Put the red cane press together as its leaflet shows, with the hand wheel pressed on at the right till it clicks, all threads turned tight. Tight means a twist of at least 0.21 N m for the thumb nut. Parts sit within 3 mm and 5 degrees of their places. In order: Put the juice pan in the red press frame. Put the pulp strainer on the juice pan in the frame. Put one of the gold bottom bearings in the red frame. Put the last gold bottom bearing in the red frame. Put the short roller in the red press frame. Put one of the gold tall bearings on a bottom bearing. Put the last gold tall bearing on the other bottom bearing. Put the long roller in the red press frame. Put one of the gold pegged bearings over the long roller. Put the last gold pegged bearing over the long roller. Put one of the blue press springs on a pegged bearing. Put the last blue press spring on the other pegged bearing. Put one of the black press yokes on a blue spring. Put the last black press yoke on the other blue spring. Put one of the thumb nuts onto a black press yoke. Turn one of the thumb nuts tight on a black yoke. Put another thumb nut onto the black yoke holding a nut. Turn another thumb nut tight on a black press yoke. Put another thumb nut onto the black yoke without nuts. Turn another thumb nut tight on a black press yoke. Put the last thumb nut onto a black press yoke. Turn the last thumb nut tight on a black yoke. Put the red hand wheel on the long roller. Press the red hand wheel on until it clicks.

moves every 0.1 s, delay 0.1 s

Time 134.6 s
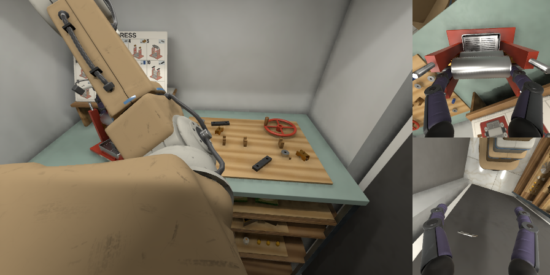C537 R589544188500600500484500599126t500426646i500574647e548478148 L420580392500600500414500552107t500562647i500438648e449500340 E580536

hold
L500493499500500500500
hold
L500494498
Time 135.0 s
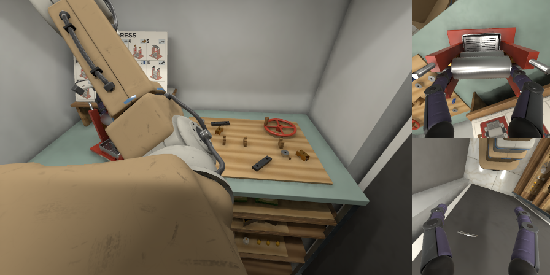C537 R589544188500600500484500599126t500426646i500574647e548478149 L420580392501600500414501552107t500562647i500438648e449500340 E580536

hold
L500499498t500468500i500549496
Lt500487502i500521502
L501499498500500501500t500501500i500499500
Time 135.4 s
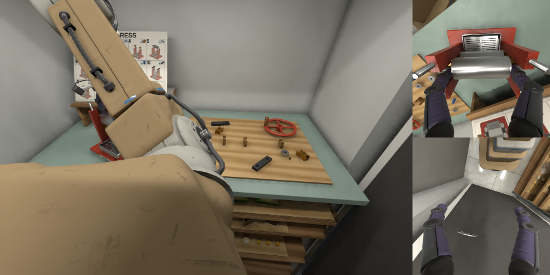C537 R589544188500600500484500599126t500426646i500574647e548478149 L420580392501600500414501552107t500562647i500438648e449500340 E580536

Lt500503500i500497500
L500499499t500504500i500495501
Lt500502500
hold
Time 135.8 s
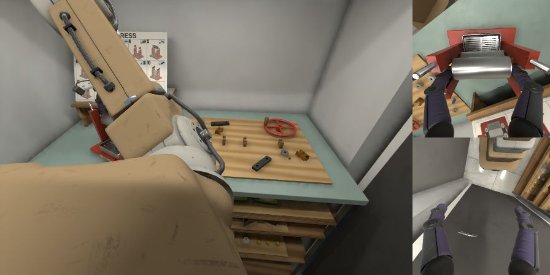C536 R589544188500600500484500599126t500426646i500574647e548478149 L420580392500600500414500552113t500566647i500436648e449500341 E580536

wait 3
Li500500499
hold
L500498499
hold
